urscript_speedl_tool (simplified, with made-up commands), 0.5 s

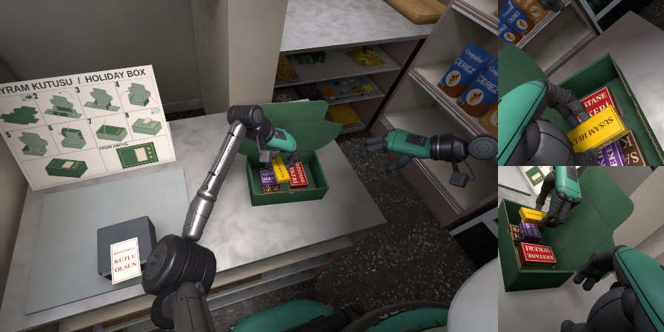R 365 532 405, -25 96 15, -82 -29 50, 46, tips 15 17 124, 24 77 126, 6 77 125, -10 40 66, -21 39 60. L 118 584 423, 0 100 -1, -96 0 -27, 31, tips 15 -23 124, 24 -70 125, 6 -70 125, -10 -43 56, -22 -42 51. Base. Camera 696, 4 81 58, 100 -5 0

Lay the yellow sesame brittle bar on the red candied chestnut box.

right: speedl(in_tool([0.000, 0.000, 0.000, 0.00, 0.00, 0.00]), a=5)
right: rq_move(134)
right: set_thumb([0.000, 0.000, 0.000])
right: set_index([0.000, 0.000, 0.000])
right: set_middle([0.000, 0.000, 0.000])
right: set_ring([0.000, 0.000, 0.000])
right: set_little([0.000, 0.000, 0.000])
left: speedl(in_tool([0.006, -0.120, 0.008, 0.00, 0.00, 0.21]), a=5)
left: rq_move(212)
left: set_thumb([0.000, 0.000, 0.000])
left: set_index([0.000, 0.000, 0.000])
left: set_middle([0.000, 0.000, 0.000])
left: set_ring([0.000, 0.000, 0.000])
left: set_little([0.000, 0.000, 0.000])
set_base([0.000, 0.000, 0.000])
